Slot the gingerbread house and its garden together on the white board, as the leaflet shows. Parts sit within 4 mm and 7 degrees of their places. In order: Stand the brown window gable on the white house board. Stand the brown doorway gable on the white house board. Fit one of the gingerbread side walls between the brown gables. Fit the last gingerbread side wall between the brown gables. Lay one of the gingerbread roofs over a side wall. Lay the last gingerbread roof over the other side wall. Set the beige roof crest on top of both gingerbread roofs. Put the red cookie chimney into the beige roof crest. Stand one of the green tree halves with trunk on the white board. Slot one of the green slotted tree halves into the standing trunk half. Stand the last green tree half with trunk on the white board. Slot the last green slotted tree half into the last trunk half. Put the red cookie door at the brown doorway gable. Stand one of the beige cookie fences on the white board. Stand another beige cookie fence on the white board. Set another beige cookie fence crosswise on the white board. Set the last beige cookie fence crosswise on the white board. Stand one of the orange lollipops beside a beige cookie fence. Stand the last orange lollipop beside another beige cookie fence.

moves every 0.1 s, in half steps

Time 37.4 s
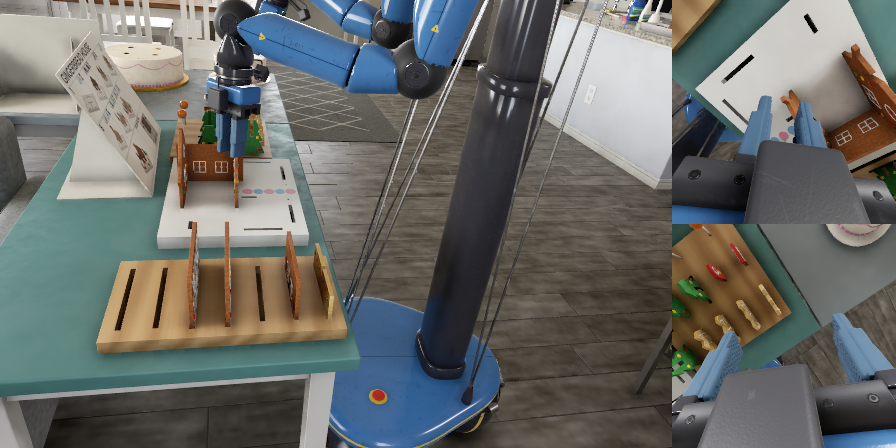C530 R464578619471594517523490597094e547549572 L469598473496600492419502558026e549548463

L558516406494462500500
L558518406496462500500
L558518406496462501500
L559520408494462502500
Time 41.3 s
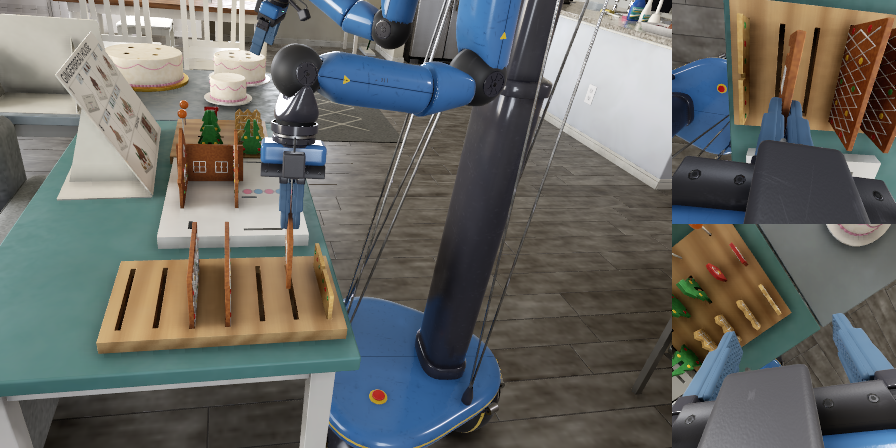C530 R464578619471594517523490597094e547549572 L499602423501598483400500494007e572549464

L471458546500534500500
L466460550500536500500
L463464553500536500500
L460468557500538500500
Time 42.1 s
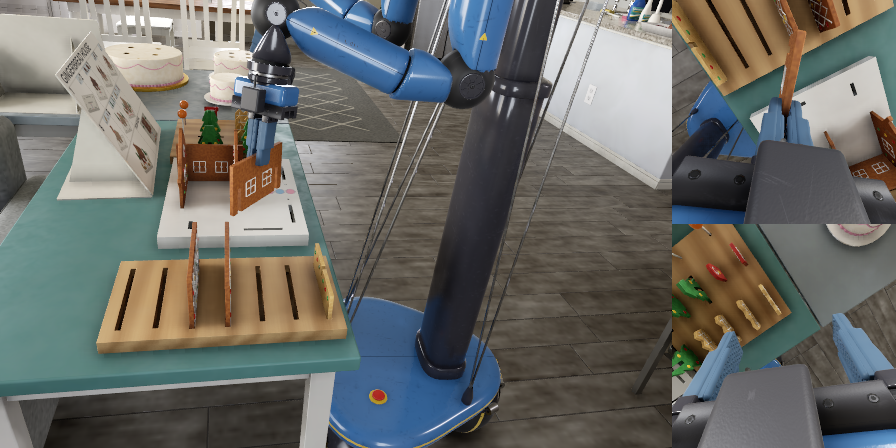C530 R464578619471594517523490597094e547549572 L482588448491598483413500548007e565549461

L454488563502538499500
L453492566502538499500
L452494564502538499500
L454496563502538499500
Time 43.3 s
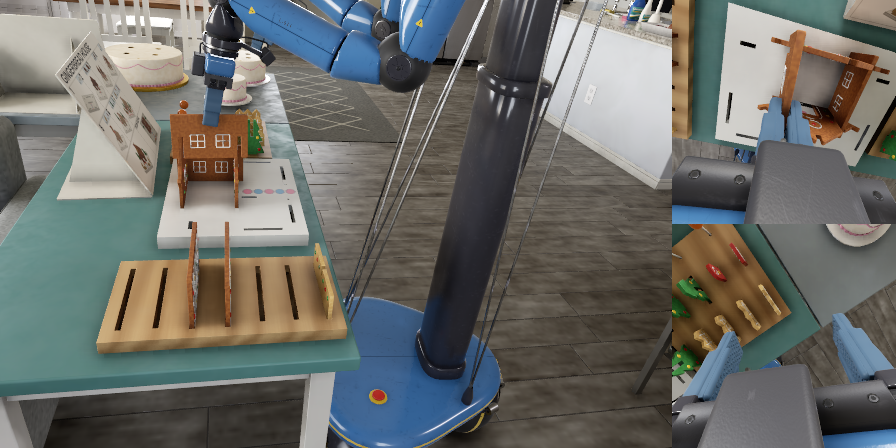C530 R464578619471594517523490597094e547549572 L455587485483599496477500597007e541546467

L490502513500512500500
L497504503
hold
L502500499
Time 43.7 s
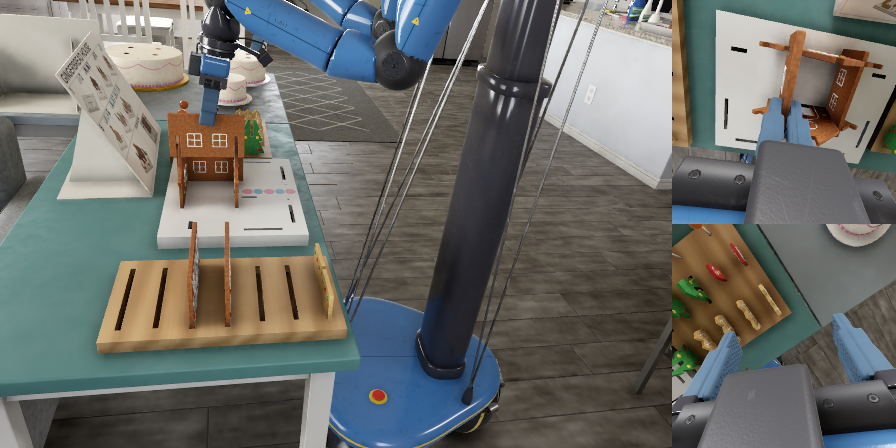C530 R464578619471594517523490597094e547549572 L454588486483599497482500598007e539546467

hold
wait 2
L500502500
L501506497500498500500
L501510497
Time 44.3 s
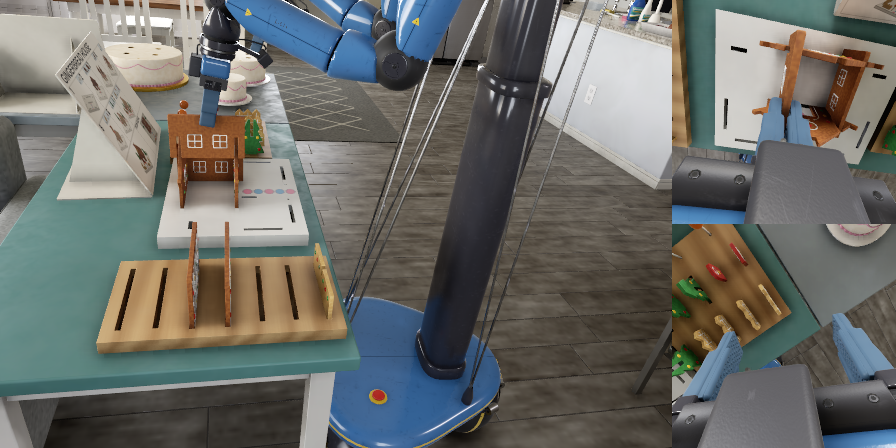C530 R464578619471594517523490597094e547549572 L454588486483599497481500598007e540546467

L500510500
L500510500
L502510499
L502510499
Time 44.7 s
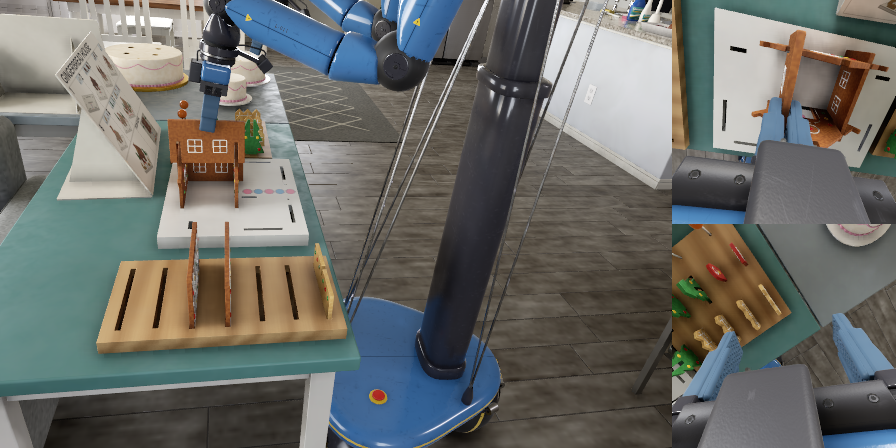C530 R464578619471594517523490597094e547549572 L454591486483599497481500598007e540546467

L500510500
L500510500
L501510502
L503510501
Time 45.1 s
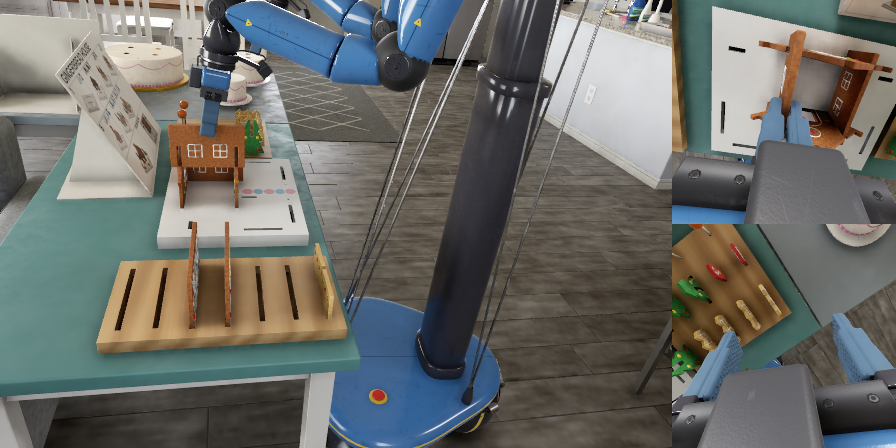C530 R464578619471594517523490597094e547549572 L454593486483599497481500598007e540546467

L502510499
L500510500
L500510500
L500510500
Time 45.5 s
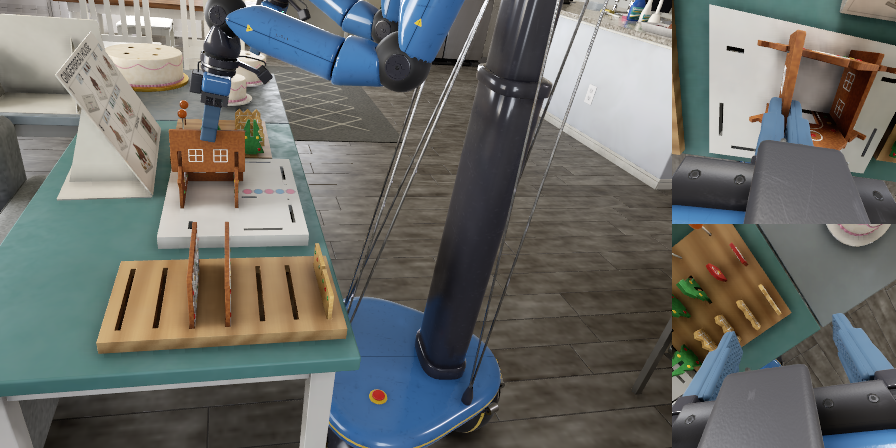C530 R464578619471594517523490597094e547549572 L454596486483599497481500598007e541546467

L500510500
L500510500
L500510500
L502510499
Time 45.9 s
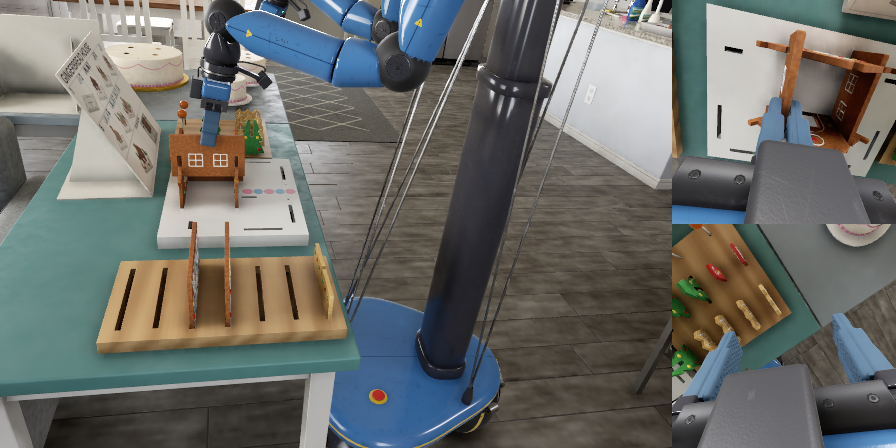C530 R464578619471594517523490597094e547549572 L454598486483599497481500598007e541546467

L502510499
L500510500
L500506500
L500504500
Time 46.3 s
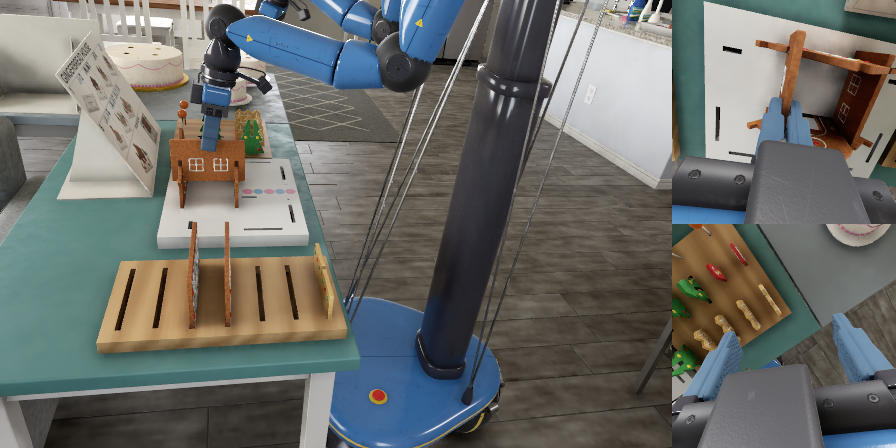C530 R464578619471594517523490597094e547549572 L454600486483599497481500598007e541546467

L500504500
L500504500
L500506500
L500506500
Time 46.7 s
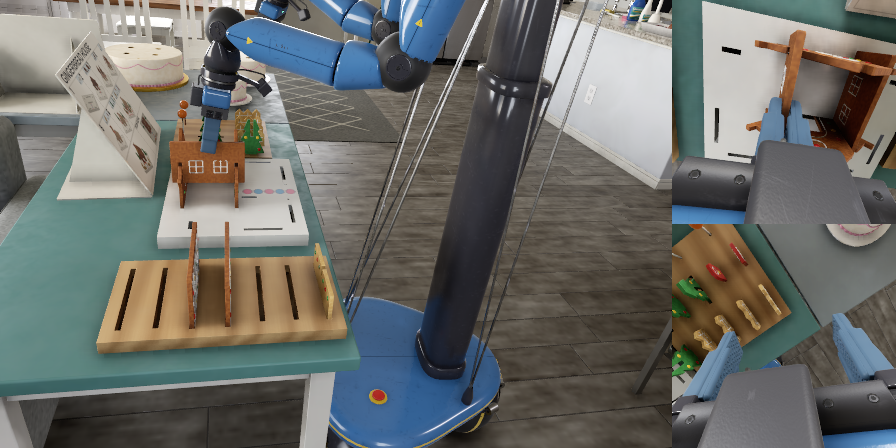C530 R464578619471594517523490597094e547549572 L454602486483599497481500598007e541546467

L500504500
L500504500
L500504500
L500506500
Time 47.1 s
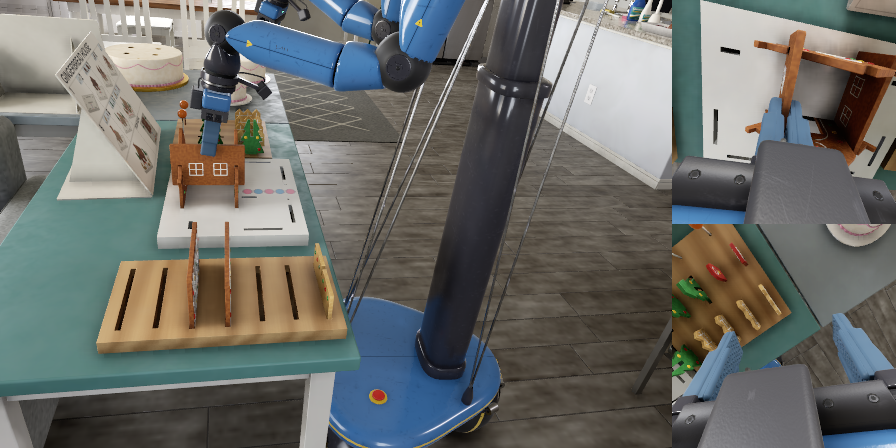C530 R464578619471594517523490597094e547549572 L454603486483599497481500598007e541546467

L500508500
L502510499
L502510499
L500510500
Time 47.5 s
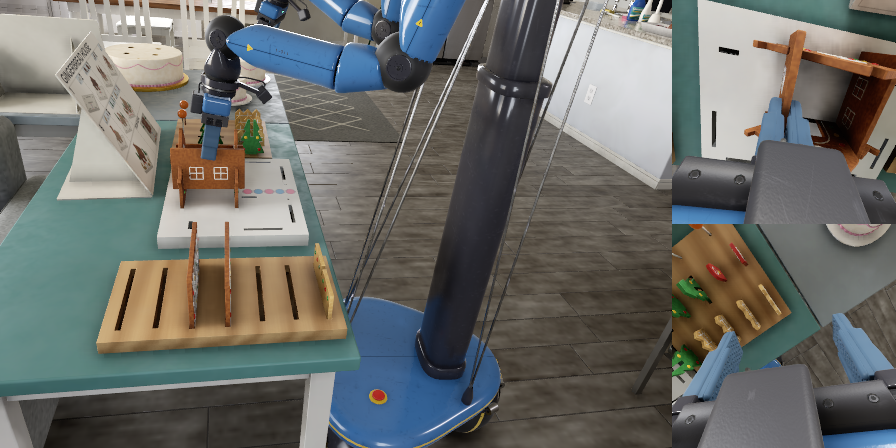C530 R464578619471594517523490597094e547549572 L454605486483599497481500598007e541546467

L500510500
L500510500
L502510499
L500510500
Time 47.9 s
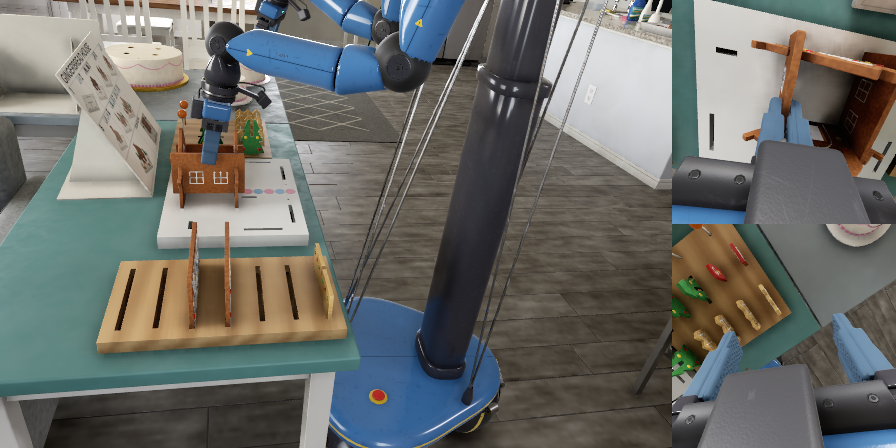C530 R464578619471594517523490597094e547549572 L454608486483599497481500598007e541546467

L500510500
L500510500
L501510502
L501510502
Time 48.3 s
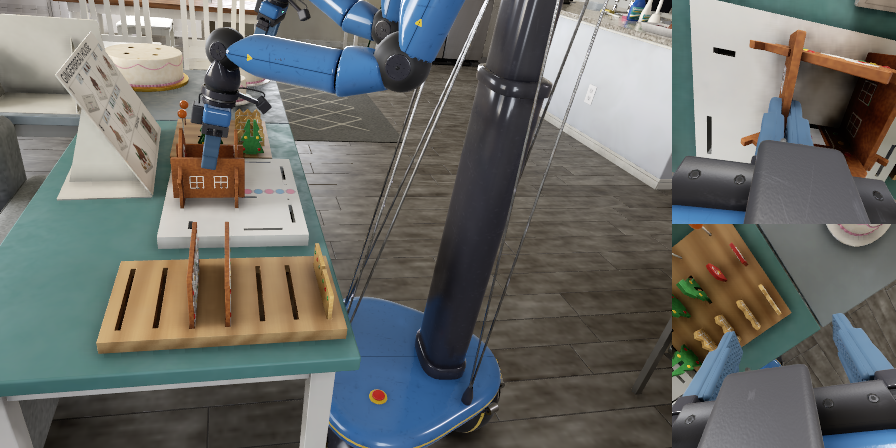C530 R464578619471594517523490597094e547549572 L454610486483599497481500598007e541546467

L500510500
L500510500
L502510499
L502510499
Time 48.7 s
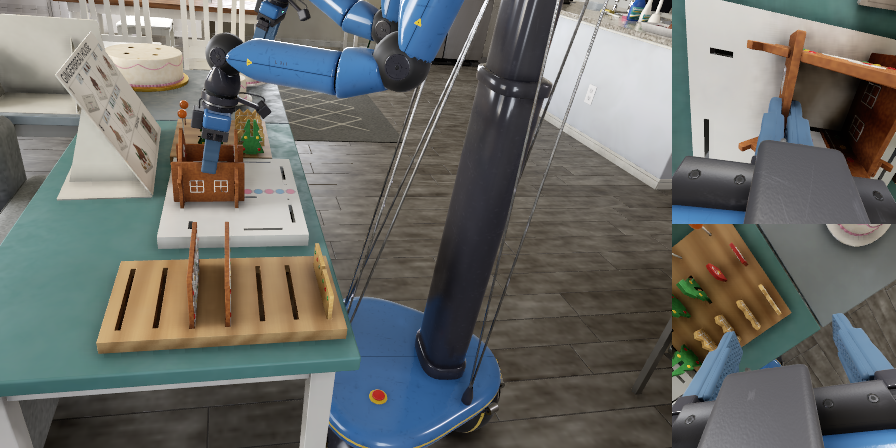C530 R464578619471594517523490597094e547549572 L454613486483599497481500598007e541546467

L500508500
L500504500
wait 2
L500500500500500500519
hold
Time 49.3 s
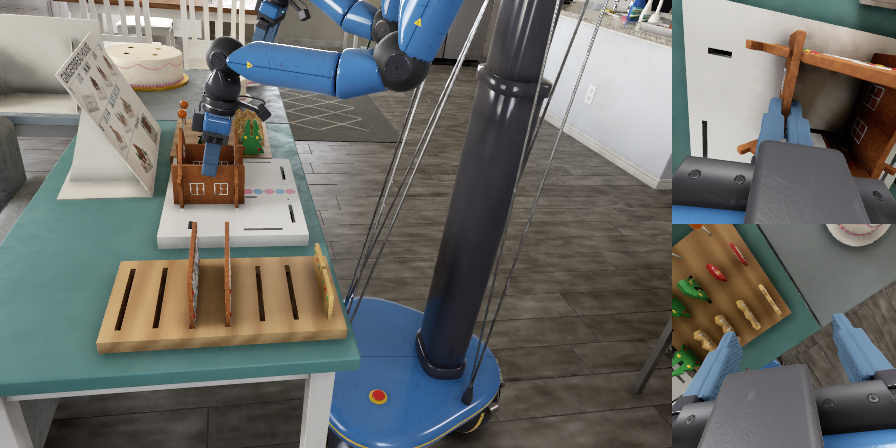C530 R464578619471594517523490597094e547549572 L454614486483599497481500598007e540546467

hold
hold
hold
hold
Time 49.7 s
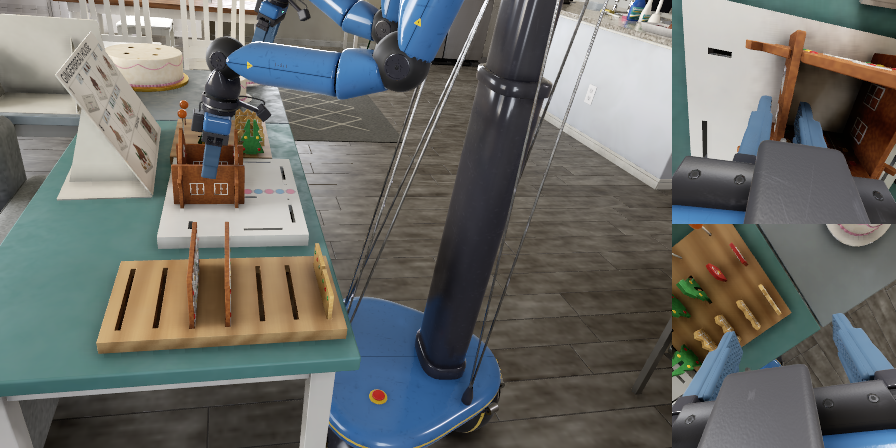C530 R464578619471594517523490597094e547549572 L454614486483599497481500598026e540546467

L500492500500502500500
L499472503500510500500
L496456501501518497500
L496450495500526496500
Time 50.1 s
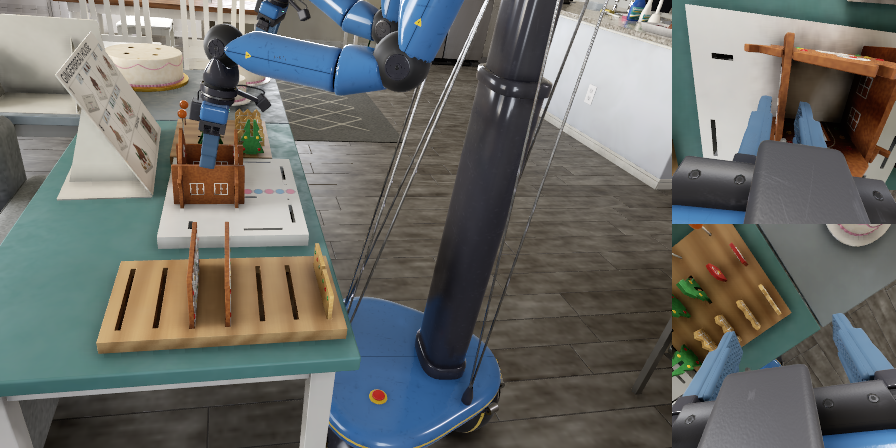C530 R464578619471594517523490597094e547549572 L454607486484599499491500600026e540546467

L497454486499532496500
L500464472499534496500
L504472460499536496500
L506482448497538497500
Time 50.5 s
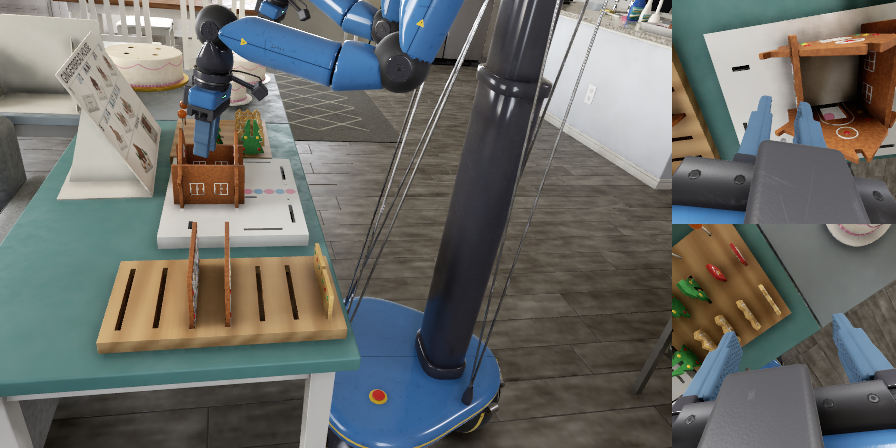C530 R464578619471594517523490597094e547549572 L454600479487599502518501598026e540546465

L506488440497538497500
L508494432497538497500
L510498427497538497500
L511500425497538497500
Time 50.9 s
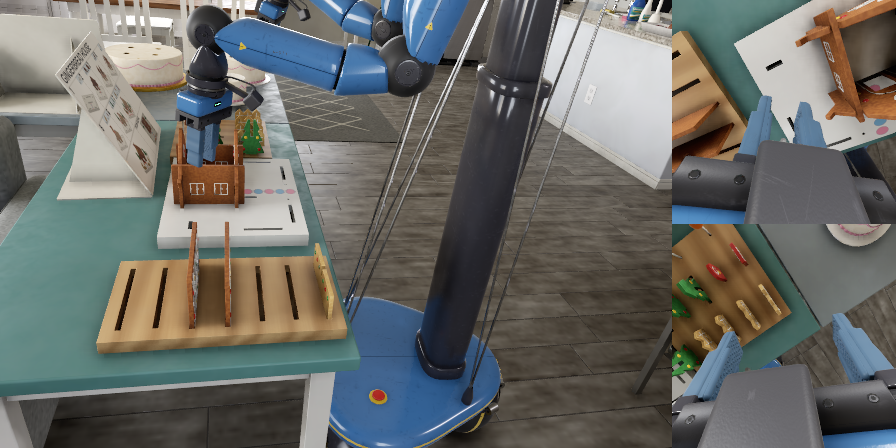C530 R464578619471594517523490597094e547549572 L456599464489599503546502589026e542546461

L512504420496538495500
L511508418496538495500
L511508418497538497500
L513510418495536498500
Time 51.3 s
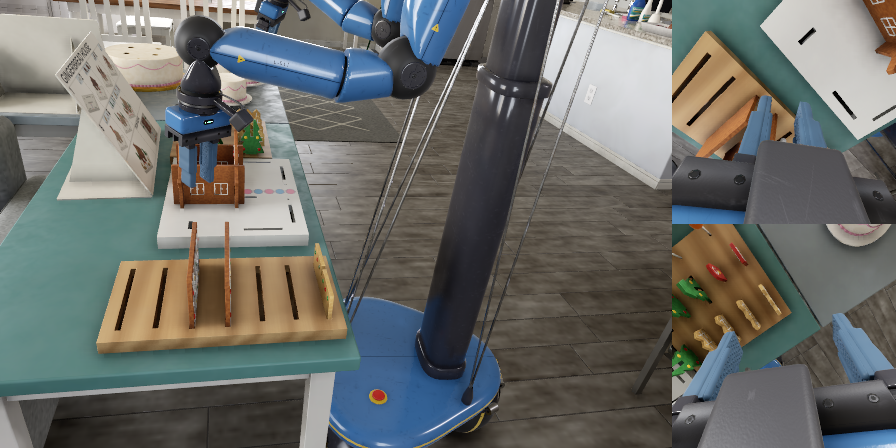C530 R464578619471594517523490597094e547549572 L458600446493600503570502572026e541546457

L513512418495538498500
L512512420497538497500
L511512423496538495500
L512512427496538495500
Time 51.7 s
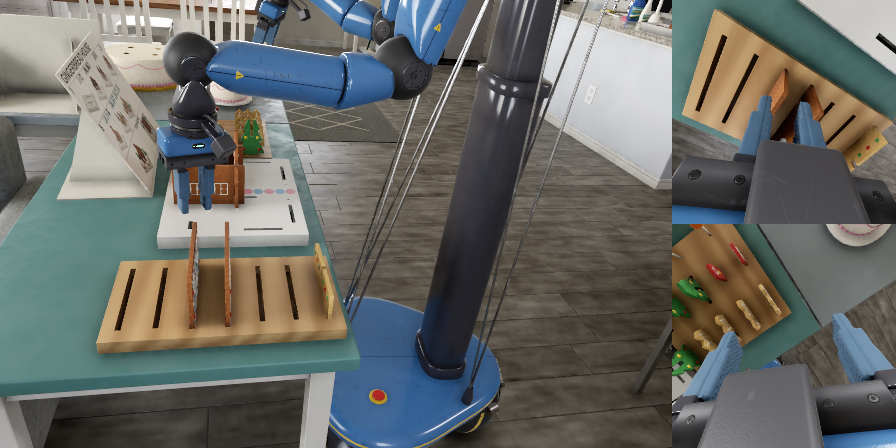C530 R464578619471594517523490597094e547549572 L461603428497600502588502548026e539545453

L510512432497536497500
L511512440497534497500
L509510447497532497500
L507510457497528499500
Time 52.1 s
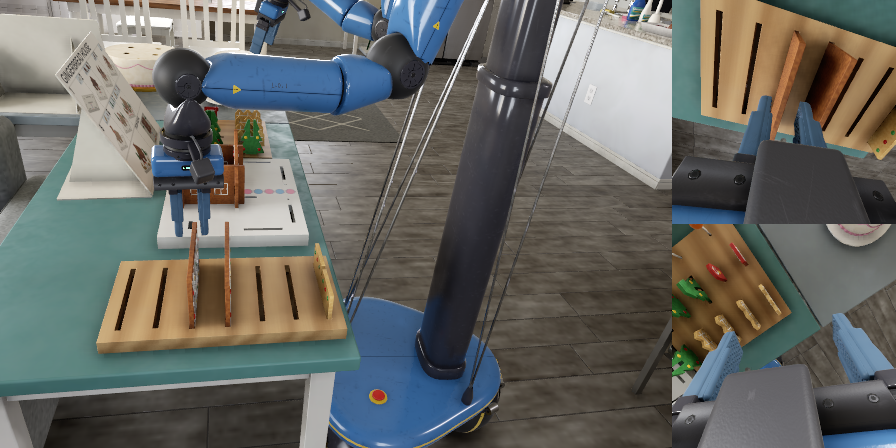C530 R464578619471594517523490597094e547549572 L463606415500600501597500524026e536544448

L505508470497520499500
L502506484
L500504496498502501500
hold
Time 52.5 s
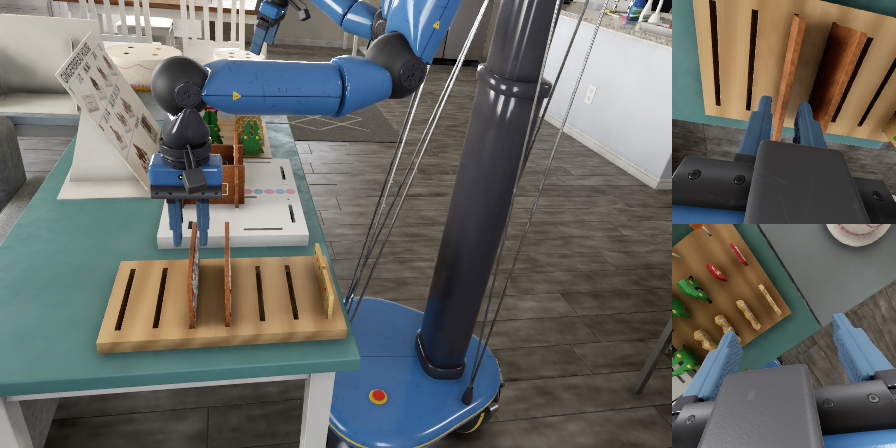C530 R464578619471594517523490597094e547549572 L464607412500600500598500518026e535544447

hold
L501500502
hold
L500504500
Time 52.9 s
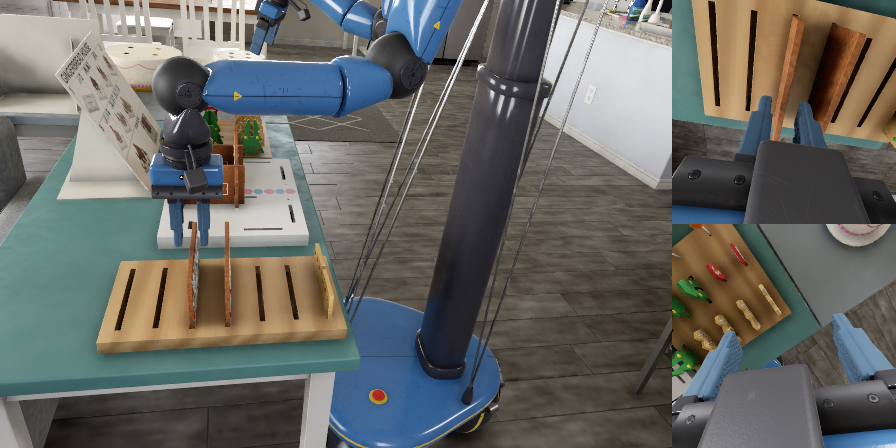C530 R464578619471594517523490597094e547549572 L464608412500600500598500518026e536544447

L500516500
L502528499
L502532499
L500530500
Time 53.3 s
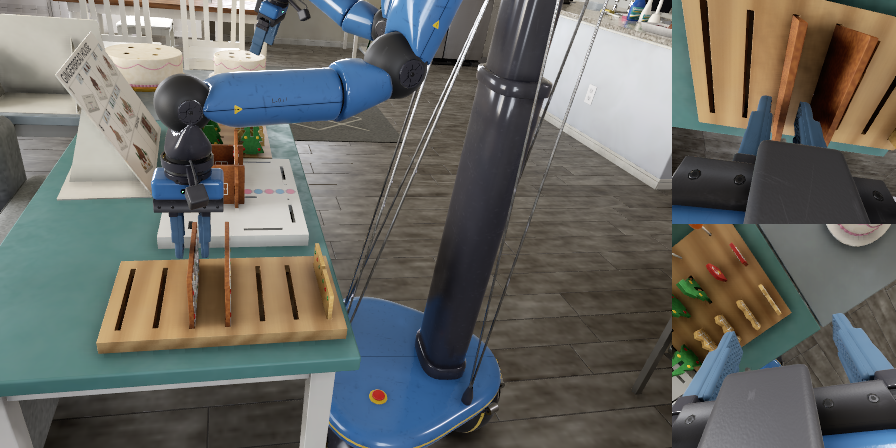C530 R464578619471594517523490597094e547549572 L464614412500600500598500518026e535544447

L500520500
L500510500
hold
hold
L502500499500500500482
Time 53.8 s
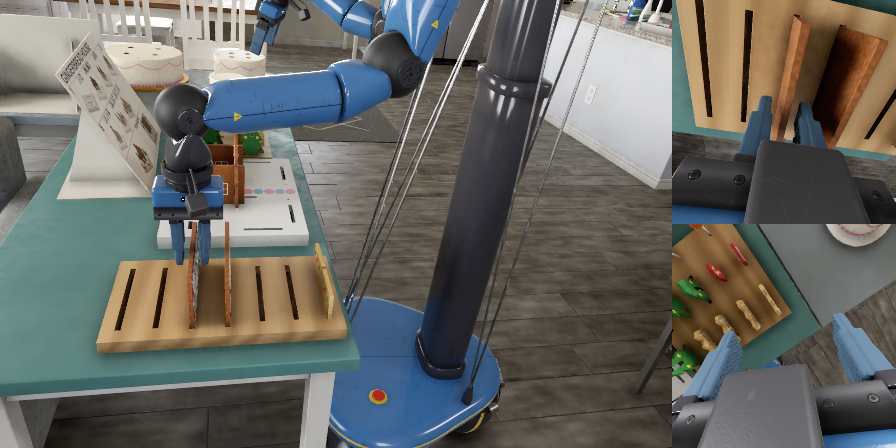C530 R464578619471594517523490597094e547549572 L464616412500600500598500518026e535543447

hold
L500500500
hold
hold
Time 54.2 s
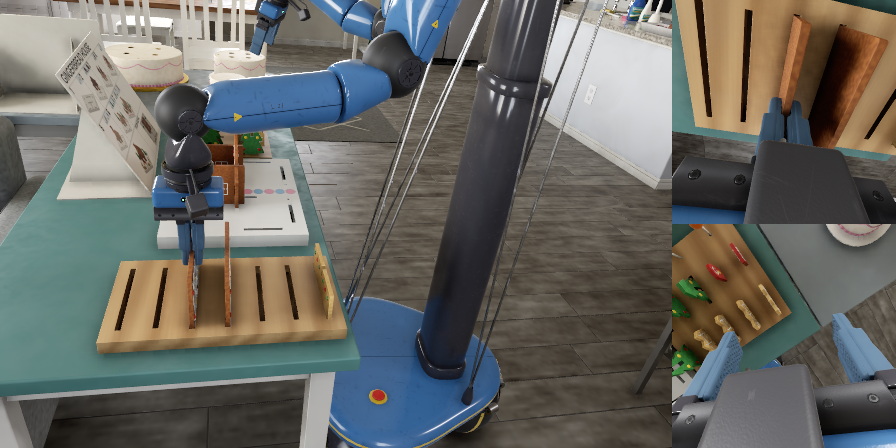C530 R464578619471594517523490597094e547549572 L464616412500600500598500518007e535543447

hold
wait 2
L501486502
L501472502
L500458500
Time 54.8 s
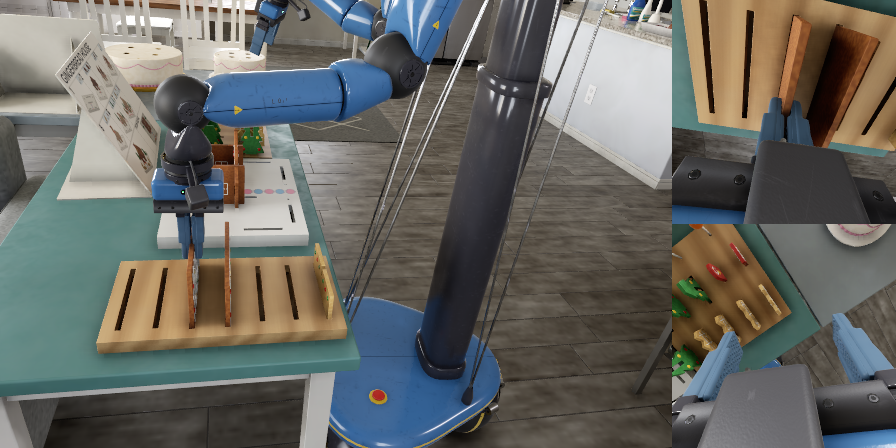C530 R464578619471594517523490597094e547549572 L464613412500600500598500518007e535544447

L499448503
L494448517506490498500
L490452534511480496500
L483456550515474494500
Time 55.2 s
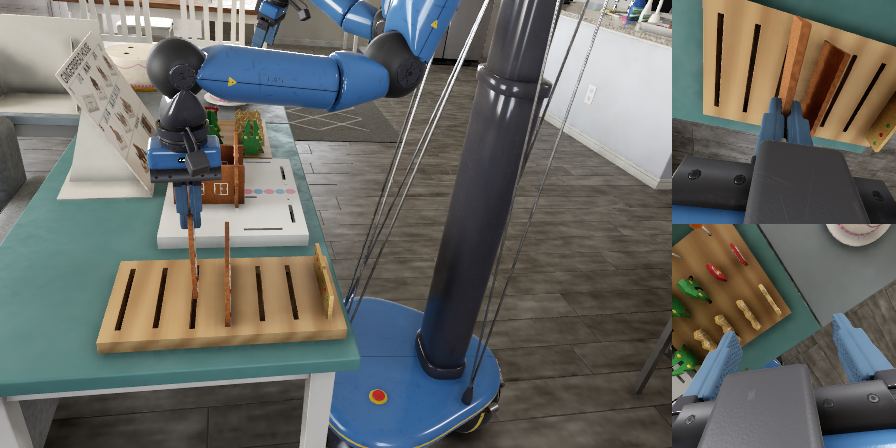C530 R464578619471594517523490597094e547549572 L462601418501600505596497528007e535543447

L478462564519470493500
L475464574520468492500
L474464581519468493500
L473466590519468493500
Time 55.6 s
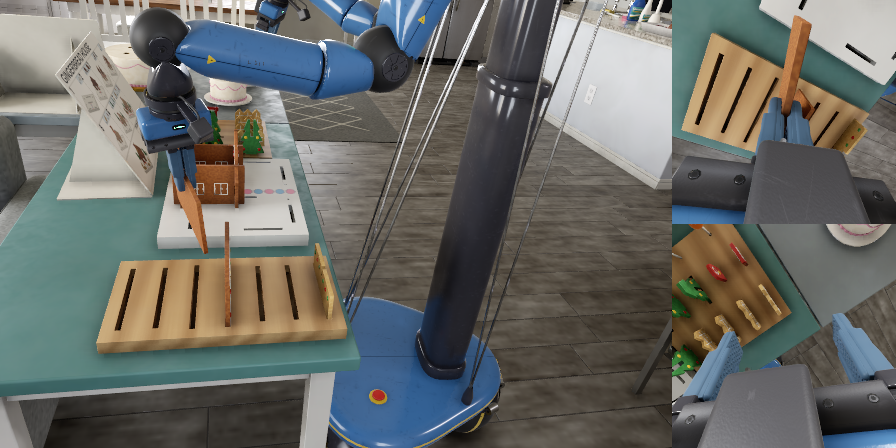C530 R464578619471594517523490597094e547549572 L457593435504598520586487549007e530542449

L474466594521466494500
L475464596521466494500
L476464597520468492500
L478464599520468490500
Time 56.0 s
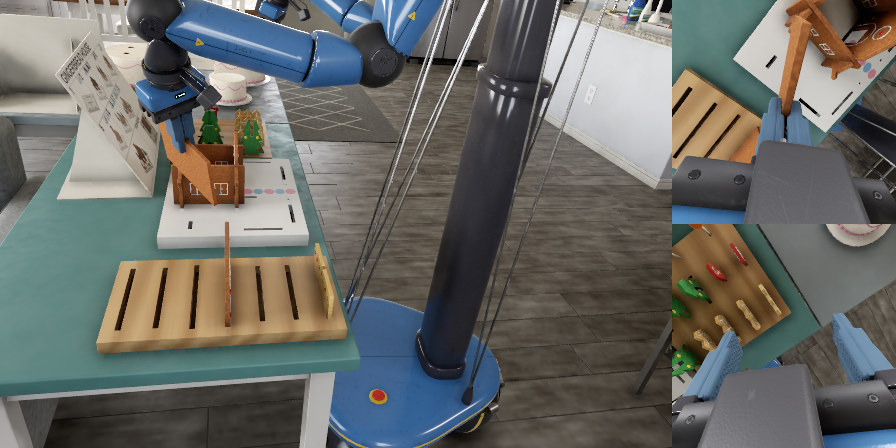C530 R464578619471594517523490597094e547549572 L451586456502594535570474566007e528541452

L484462596520468490500
L489460592520470490500
L494458590521470488500
L499458586519470484500
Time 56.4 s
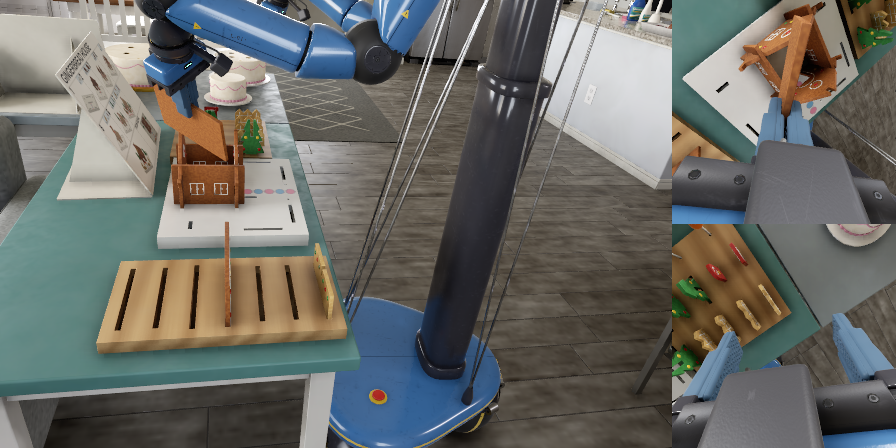C530 R464578619471594517523490597094e547549572 L449577476500587549550458575007e527541456

L503462580519470482500
L507470572519472482500
L509480567519472482500
L509500561519470482500
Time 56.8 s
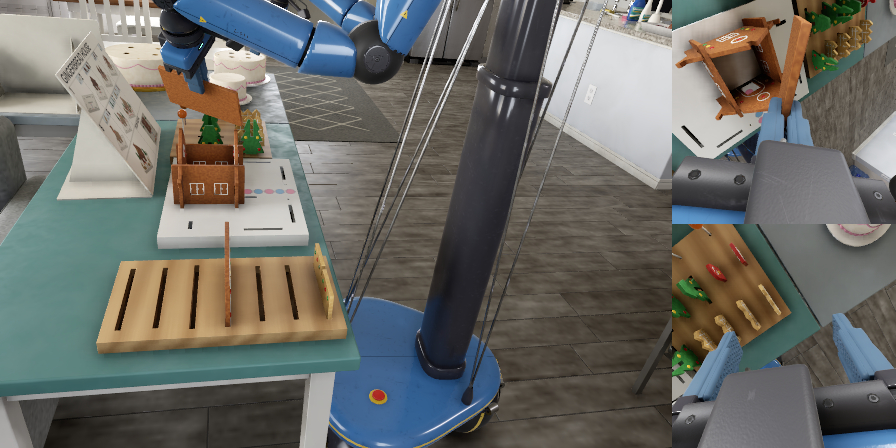C530 R464578619471594517523490597094e547549572 L450571492500580560526442577007e528542459

L506520554517470483500
L503544546514470486500
L501560540513470489500
L500570534511472489500
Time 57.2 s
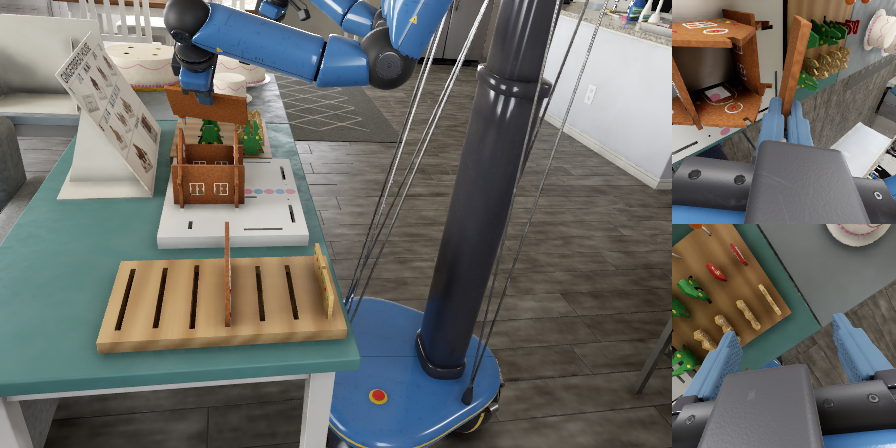C530 R464578619471594517523490597094e547549572 L451582503494574567501432574007e534544461

L499572526510474492500
L498566518507478495500
L498552511505484496500
L500534504503492497500
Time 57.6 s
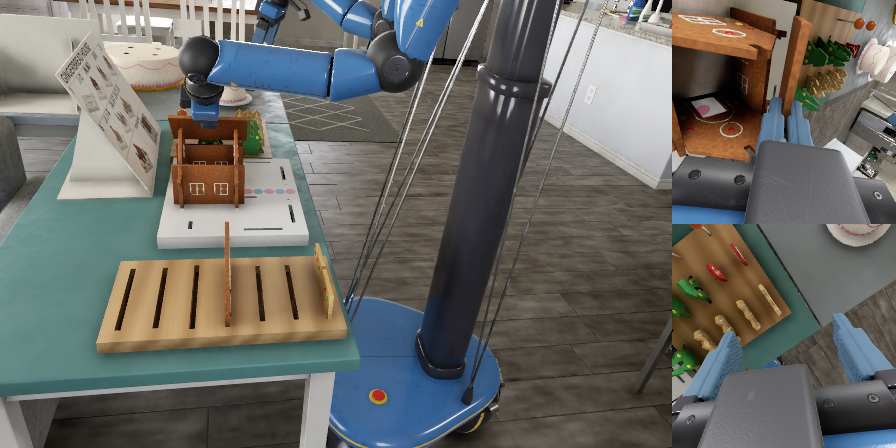C530 R464578619471594517523490597094e547549572 L451595507488571570487429570007e537545462

L500514500
hold
L500500500
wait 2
L502500499
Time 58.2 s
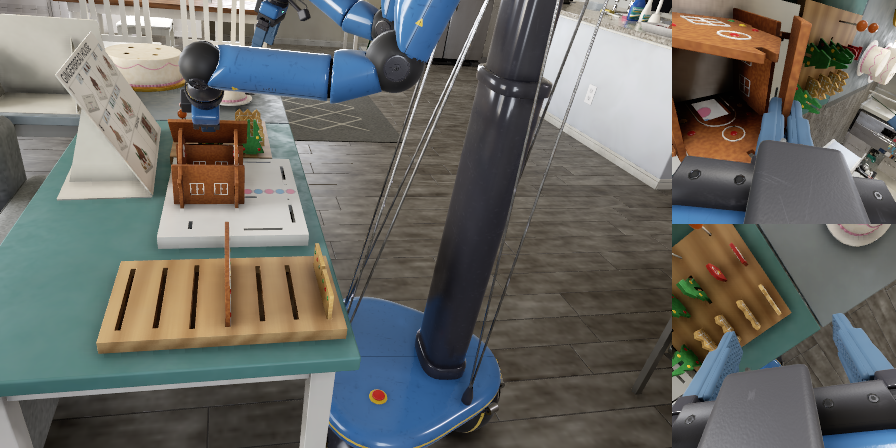C530 R464578619471594517523490597094e547549572 L450596507487571570487429570007e537545462

L500504500
L500506500
L500508500
L500510500
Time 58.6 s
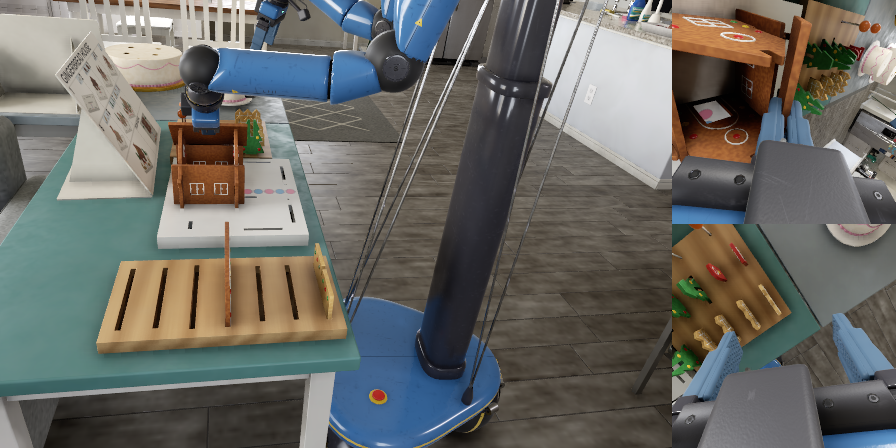C530 R464578619471594517523490597094e547549572 L450598507488571570487429570007e537545462

L500510500
L502506499
hold
L500500500
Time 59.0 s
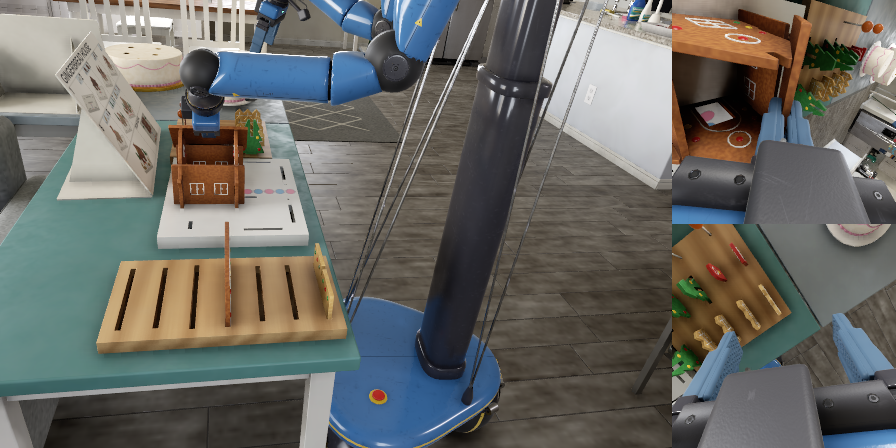C530 R464578619471594517523490597094e547549572 L451599506487571570487429569007e537545462

hold
hold
hold
L500500500500500500519
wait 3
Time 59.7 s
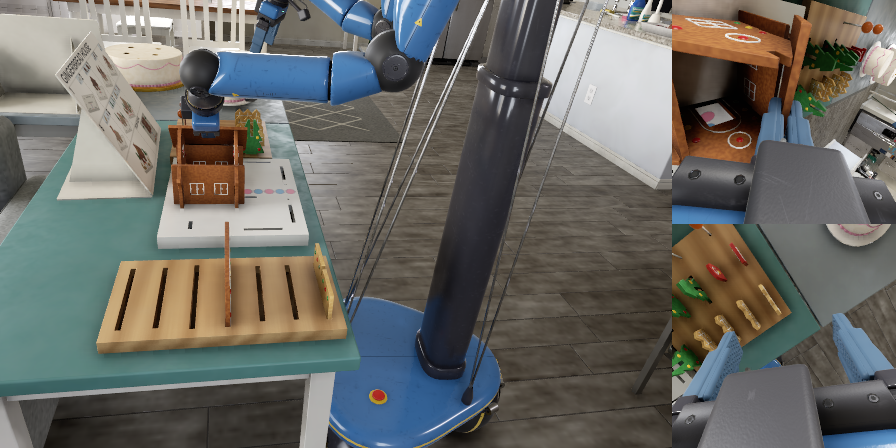C530 R464578619471594517523490597094e547549572 L450600506487571570487429570013e537545462

hold
hold
L502494495
L504486488
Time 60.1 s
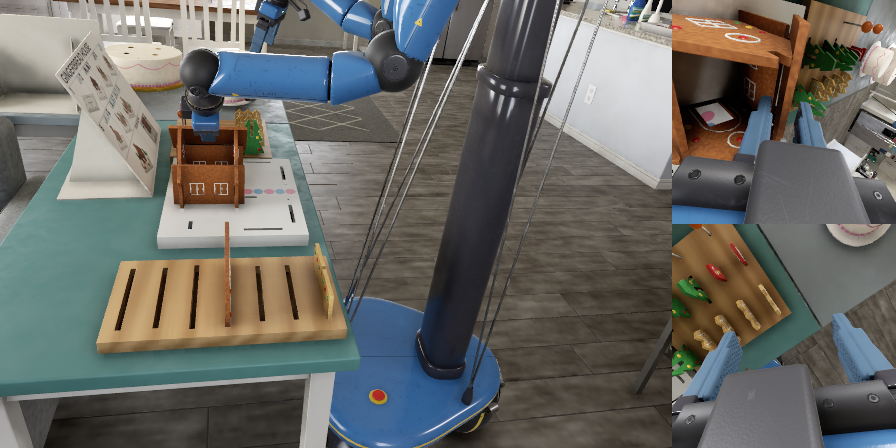C530 R464578619471594517523490597094e547549572 L451599506487571570487429570026e537545462

L504478477
L505470468
L506468461499496498500
L508474454495486493500
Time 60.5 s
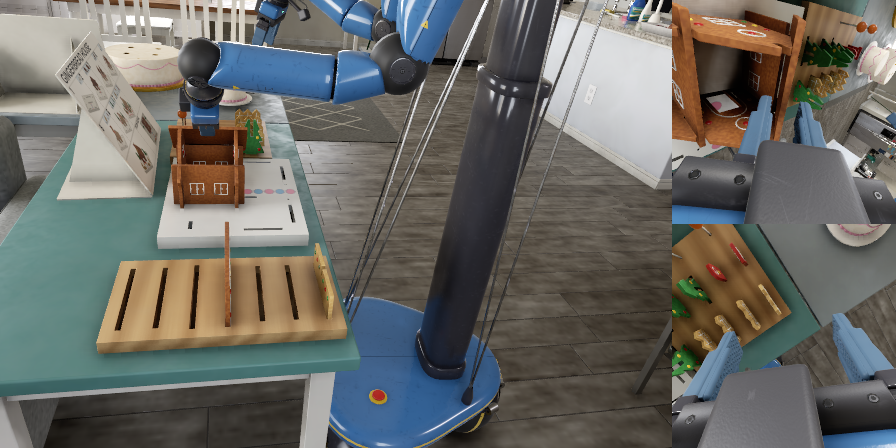C530 R464578619471594517523490597094e547549572 L451594501487571569487429570026e539546460

L510482449490478491500
L513490446487474490500
L514496443487470488500
L515500438487468488500
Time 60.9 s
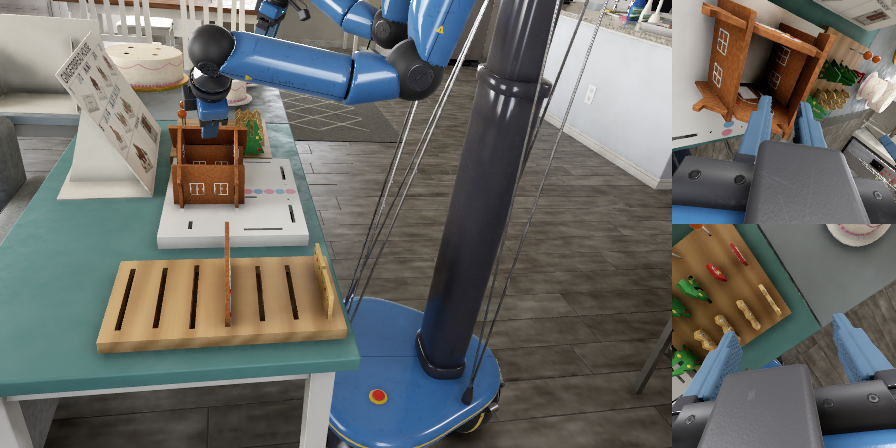C530 R464578619471594517523490597094e547549572 L454591489481577561470436571026e546547459

L516504436487468488500
L517508433486468486500
L518510431486466486500
L518510431486466486500
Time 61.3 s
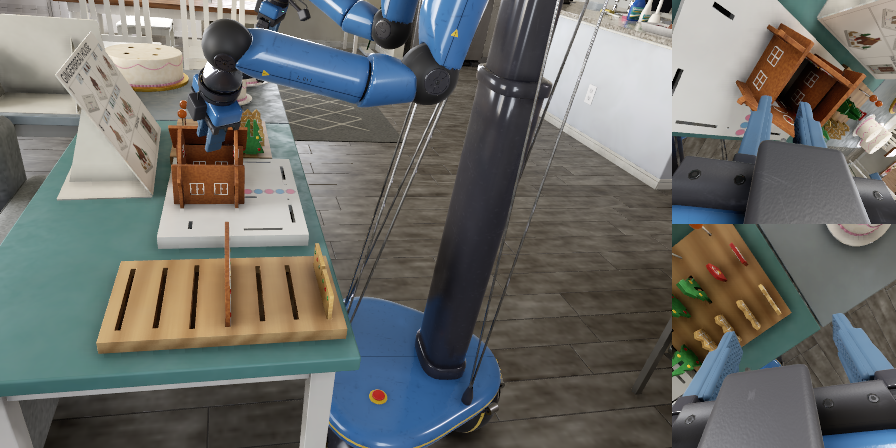C530 R464578619471594517523490597094e547549572 L458592472475586545443449565026e551548459

L519514433486468486500
L521516432486468486500
L521516432484468487500
L522516429484468487500
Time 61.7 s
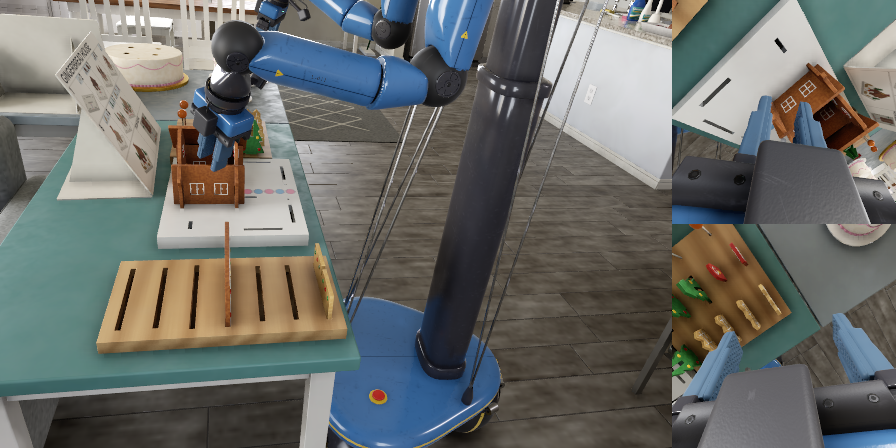C530 R464578619471594517523490597094e547549572 L462595457475592529424462553026e555549458

L522516431486468486500
L521516432486466486500
L521518434484466487500
L522518436484468487500
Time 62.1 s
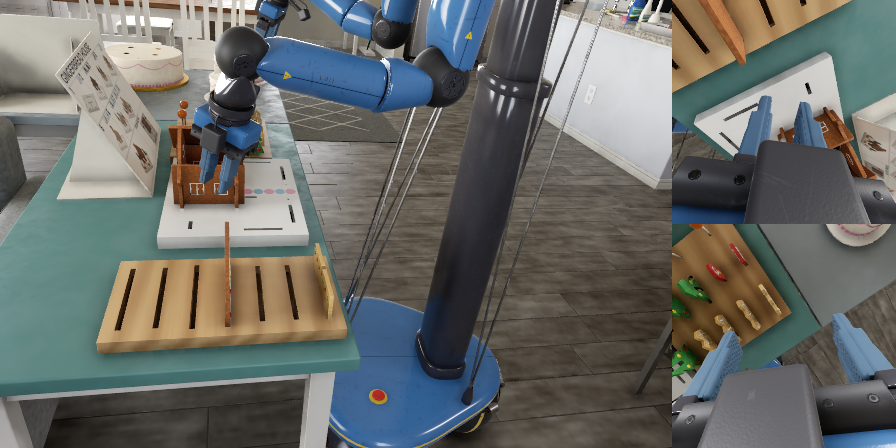C530 R464578619471594517523490597094e547549572 L467599442479597513409476534026e556549458

L521516438486468486500
L519514439486466486500
L520514441484466487500
L520514447484468487500
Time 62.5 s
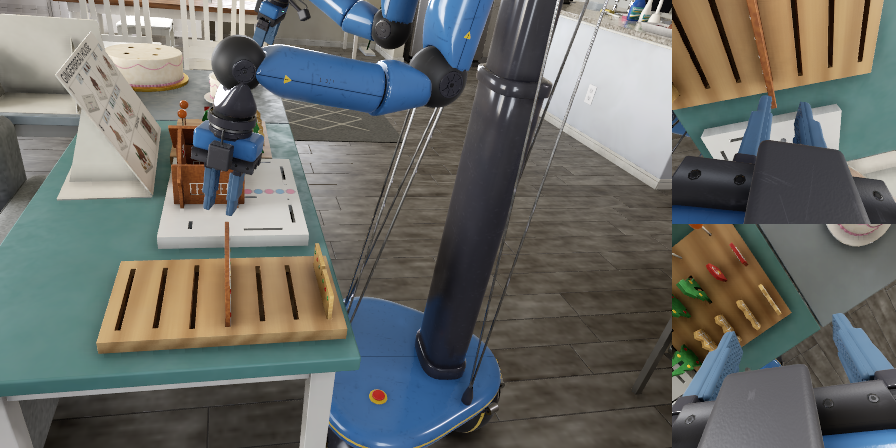C530 R464578619471594517523490597094e547549572 L471602430487599500402487515026e554548457

L518512452487468488500
L517512457487470488500
L514510464487472488500
L511508472487476490500
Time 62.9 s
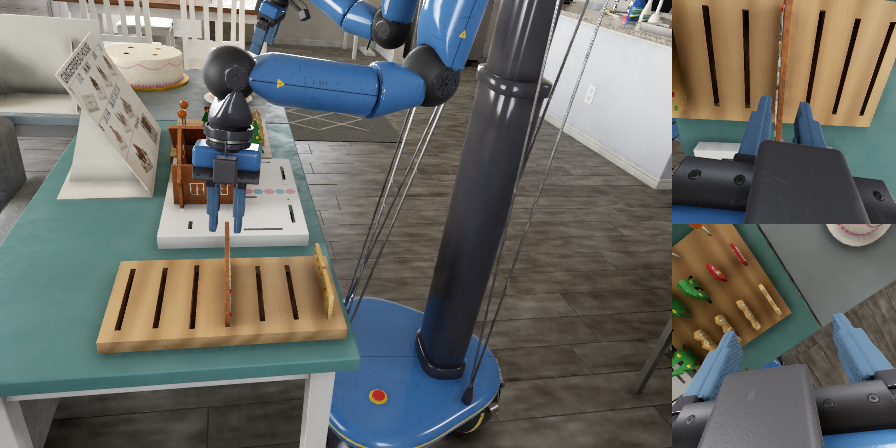C530 R464578619471594517523490597094e547549572 L476606418499599486401498489026e551548456

L507506480491484495500
L503506492497494497500
L502504499
L500500500500500500500
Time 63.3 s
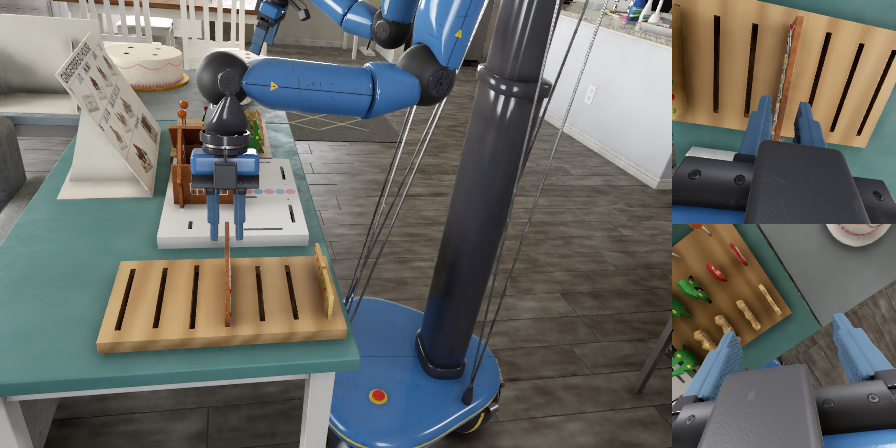C530 R464578619471594517523490597094e547549572 L476607416503598483402500482026e549548455

hold
L500500500
hold
L502508499
L501522497
L500530496
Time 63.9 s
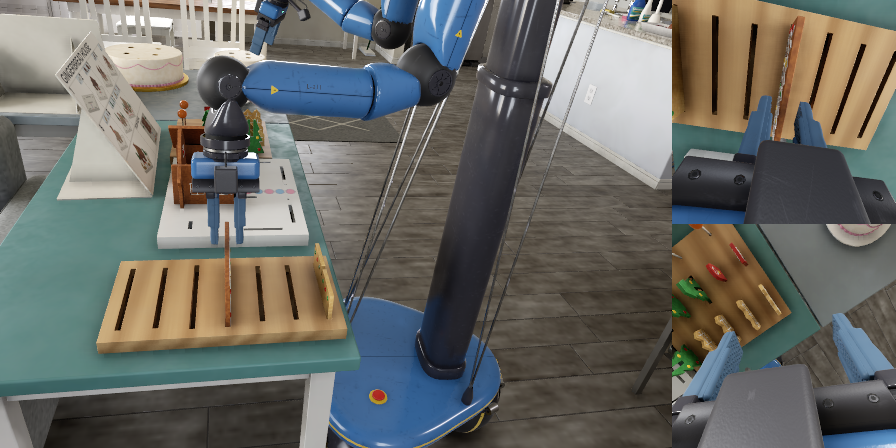C530 R464578619471594517523490597094e547549572 L477609416503598483402500482026e549548455

L502532493
L502526495
L501516497
L499508498
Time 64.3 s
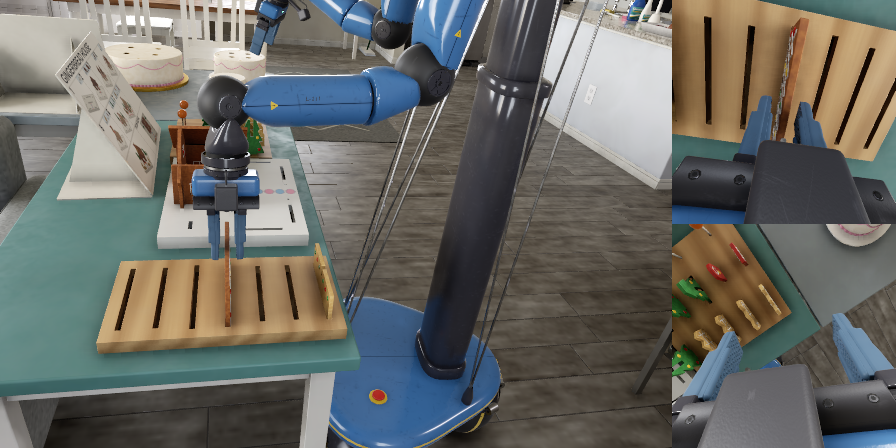C530 R464578619471594517523490597094e547549572 L477615414503598483402500482026e548548454

hold
hold
L500498500500500500482
hold
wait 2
